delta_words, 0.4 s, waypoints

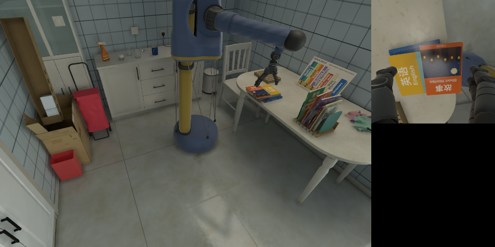R 741 859 1589, 0 100 1, -99 0 -14, 152, tips 0 -97 173, 15 95 175, -15 95 176. Base. Camera 1754, 1 64 77, 100 -1 0

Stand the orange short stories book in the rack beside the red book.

R left 28 up 4 near 14 tipnear 1 ccw 13i500500501m500500500 B500500500
